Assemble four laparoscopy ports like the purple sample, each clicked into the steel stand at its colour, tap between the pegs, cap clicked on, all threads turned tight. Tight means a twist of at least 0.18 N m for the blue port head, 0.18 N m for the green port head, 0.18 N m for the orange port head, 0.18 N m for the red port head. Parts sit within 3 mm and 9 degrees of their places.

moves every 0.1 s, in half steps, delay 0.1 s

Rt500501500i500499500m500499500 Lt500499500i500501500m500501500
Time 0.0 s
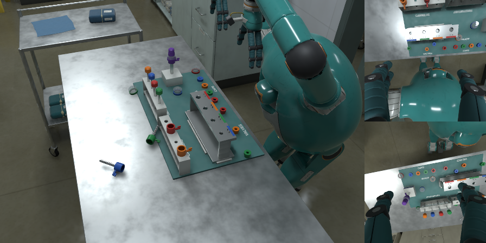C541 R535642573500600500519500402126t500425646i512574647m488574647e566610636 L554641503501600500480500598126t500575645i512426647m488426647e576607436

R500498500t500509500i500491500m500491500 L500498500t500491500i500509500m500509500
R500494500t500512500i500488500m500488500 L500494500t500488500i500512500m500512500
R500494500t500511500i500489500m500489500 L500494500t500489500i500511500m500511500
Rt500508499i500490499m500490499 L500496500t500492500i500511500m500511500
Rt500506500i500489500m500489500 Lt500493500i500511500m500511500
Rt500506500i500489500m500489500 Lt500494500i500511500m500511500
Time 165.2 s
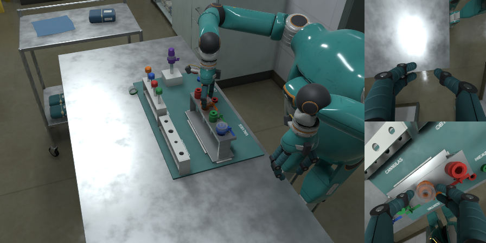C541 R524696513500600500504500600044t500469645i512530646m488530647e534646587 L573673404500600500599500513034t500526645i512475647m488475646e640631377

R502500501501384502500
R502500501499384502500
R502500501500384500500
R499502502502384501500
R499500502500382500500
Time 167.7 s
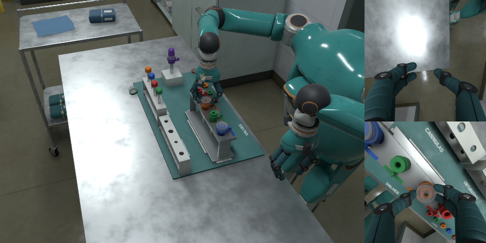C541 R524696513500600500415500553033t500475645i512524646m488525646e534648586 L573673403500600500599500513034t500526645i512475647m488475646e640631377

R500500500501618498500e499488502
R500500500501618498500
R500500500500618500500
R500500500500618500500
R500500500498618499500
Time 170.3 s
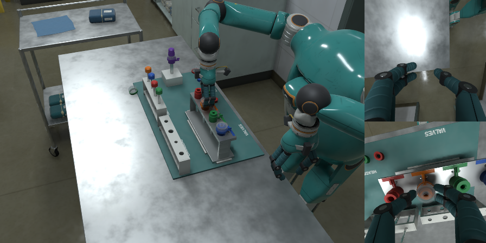C541 R523696513500600500524500403036t500474645i512526647m488526647e535642587 L573673404500600500599500513034t500526645i512475647m488475646e640631377

R498500499500410500500t500496500i500504500m500504500
R498500499500394500500
R501502498499386502500
R501500498499384502500t500499500
R500500500502384501500
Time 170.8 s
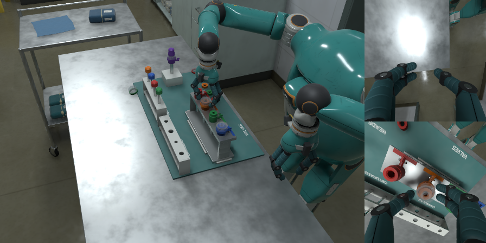C541 R523696513500600500591500459044t500469646i512530647m488530647e534644587 L573673404500600500599500513034t500526645i512475647m488475646e640631377

R498500499502384501500e501500498
R501500498500384500500
R501498498499384502500
R501502498500382500500
R501500498500384500500
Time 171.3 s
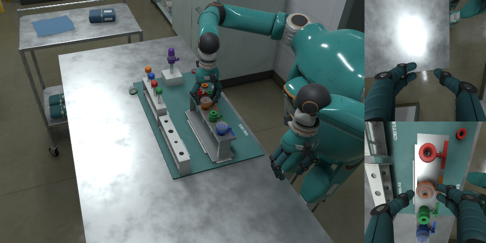C541 R523696513500600500579500561044t500469646i512530647m488530647e534645586 L573673404500600500599500513034t500526645i512475647m488475646e640631377

R502500501499384502500
R502500501499384502500
R502500501500384500500
R502500499500384500500
R500500500499384502500
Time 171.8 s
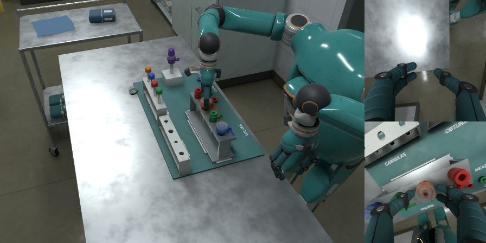C541 R524696513500600500484500599044t500469646i512530647m488530647e534648586 L573673404500600500599500513034t500526645i512475647m488475646e640631377

R500500500501384502500e500498500
R501500502502384501500
R501500502500384500500
R499500502500384500500
R499500502499384502500
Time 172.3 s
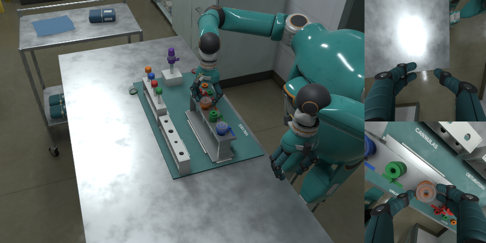C541 R524696513500600500406500533044t500469646i512530647m488530647e534648587 L573673404500600500599500513034t500526645i512475647m488475646e640631377

R500500500500384500500
R500500500500384500500
R499500502500384500500
R499500502499386502500
R499500502499400502500
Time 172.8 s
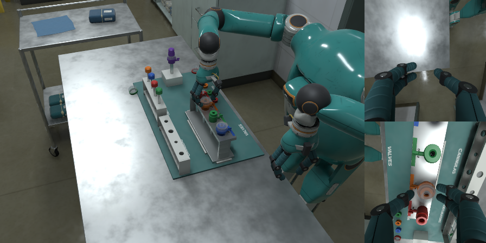C541 R524696513501600500426500433044t500469646i512530647m488530647e534650587 L573673404500600500599500513034t500526645i512475647m488475646e640631377

R500500500502420501500t500504500i500496500m500495500
R500500500502452501500t500508500i500492500m500492500
R498500499500484500500t500504499i500497499m500496499
R500500500500524500500t500507498i500494499m500494498e501492502
R502500501500562500500t500510497i500492498m500491497
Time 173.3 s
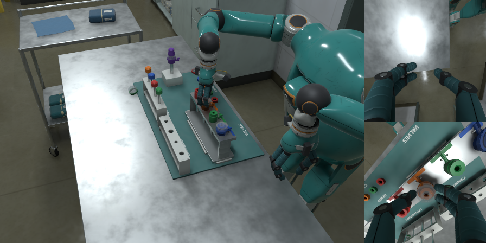C541 R524696513500600500464500407035t500474645i512526646m488526647e534650586 L573673403500600500599500513034t500526645i512475647m488475646e640631377

R502500501500592500500t500510497
R500500500500608500500t500511497i500491498m500489497
R500500500500616500500
R500500500498618499500
R500500500498618499500
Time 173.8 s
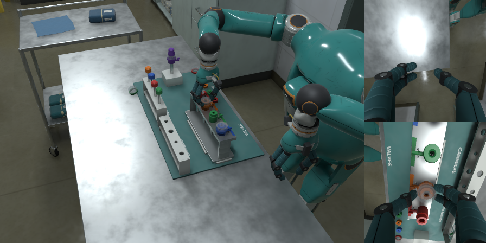C541 R524696513500600500404500471032t500476645i512524646m488525646e534649587 L573673403500600500599500513034t500526645i512475647m488475646e640631377

R500500500501618498500
R500500500501618498500e500488500
R500500500500618500500
R500500500500618500500
R500500500500618500500
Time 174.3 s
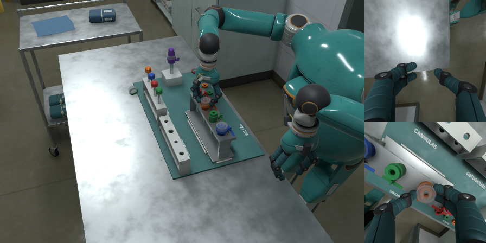C541 R524696513500600500430500571032t500476645i512524646m488525646e534647586 L573673403500600500599500513034t500526645i512475647m488475646e640631377

R500500500498618499500
R499500502498618499500
R499500502501618498500
R500500500501618498500
R500500500500616500500e500488500
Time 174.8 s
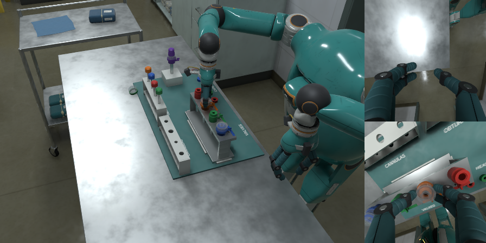C541 R523697513500600500531500595032t500475645i512523646m488524646e534647586 L573673404500600500599500513034t500526645i512475647m488475646e640631377

R500500500498616499500
R499500502498618499500
R499500502501618498500
R499500502501618498500
R501500502500618500500
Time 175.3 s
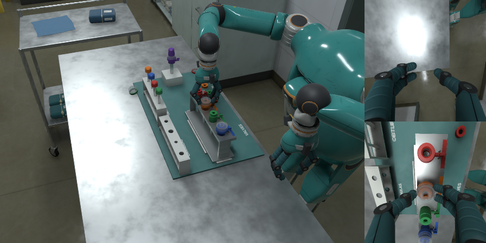C541 R523697513500600500598500518032t500475645i512523646m488524646e534645587 L573673404500600500599500513034t500526645i512475647m488475646e640631377

R501500502500618500500
R502500501499618498500m500492498e501488502
R502500501499618498500
R502500501500614500500
R502500501500600500500
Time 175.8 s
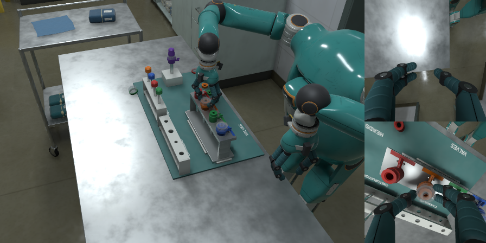C541 R523697513500600500561500421032t500475645i512523646m488525646e535642587 L573673404500600500599500513034t500526645i512475647m488475646e640631377

R502500501500580500500
R500500500500548500500
hold
hold
hold
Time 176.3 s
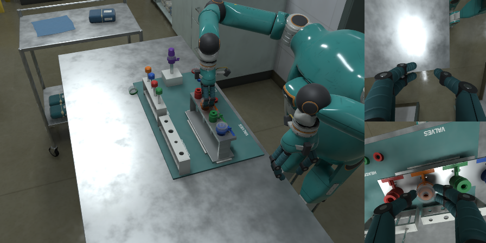C541 R523697513500600501517501401032t500475645i512523646m488525646e535642587 L573673404500600500599500513034t500526645i512475647m488475646e640631377

R499500502498498499500t500506498i500496499m500495499
R499500502498490499500t500501500i500499500m500500501
R500500500500466500500t500498500i500501500m500501500
R500500500502440501500t500497500i500502500m500502500
R500500500502414501500t500496500i500503500m500504499
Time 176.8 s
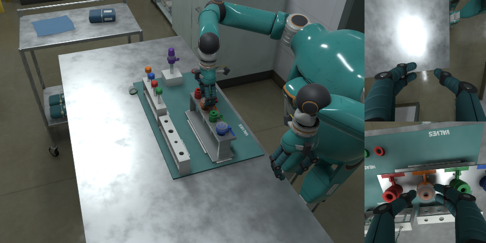C541 R523697513500600500540500409036t500473645i512526647m488527647e535642587 L573673404500600500599500513034t500526645i512475647m488475646e640631377

R498500499500398500500i500503500
R498500499500392500500t500497500i500503500
R501500498500390500500m500501500
R501500498499388502500i500502500e501500498
R501500498499390502500
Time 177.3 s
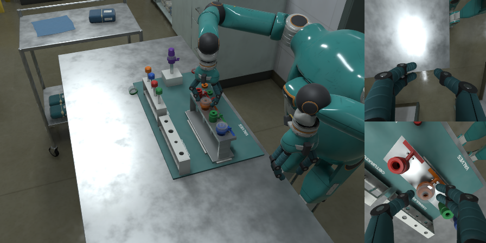C541 R523697513500600500599500483043t500469645i512529647m488530646e534644587 L573673404500600500599500513034t500526645i512475647m488475646e640631377

R500500500499390502500
R500502500502390501500
R501500498502390501500
R501500498500388500500
R500500500500390500500
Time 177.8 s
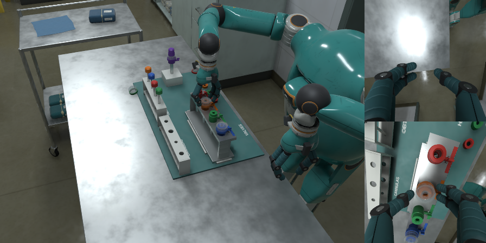C541 R523697513500600500565500576044t500469645i512530647m488530646e534646587 L573673404500600500599500513034t500526645i512475647m488475646e640631377

R500500500499390502500
R502500499499390502500
R502500499500390500500
R502500501500388500500e500498500
R502500501500392500500
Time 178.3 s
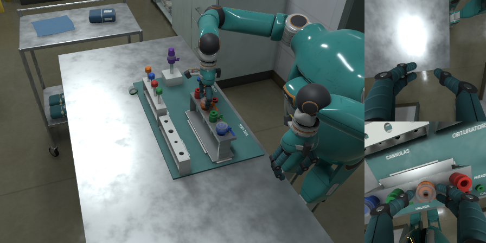C541 R524697513500600500469500595044t500469645i512530647m488530646e534647587 L573673404500600500599500513034t500526645i512475647m488475646e640631377

R502500501499406502500
R500500500499424502500t500504500i500495500m500496500
R500500500500454500500t500511500i500489500m500489500
R500500500t500504499i500497499m500497499
R500500500500522500500t500502500i500499500m500500501
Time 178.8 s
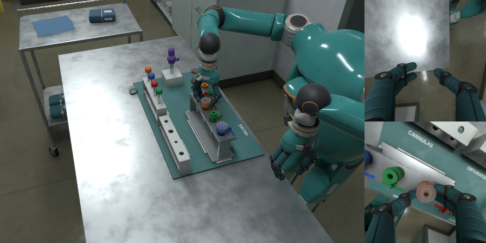C541 R524697513500600500423500564034t500474646i512525647m488525647e534648587 L573673404500600500599500513034t500526645i512475647m488475646e640631377

R500500500500556500500t500505499i500495499m500496499
R500500500500586500500t500511497i500490498m500491498
R498500499501602498500
R498500499501608498500
R498500499500608500500t500511496i500490497m500492498
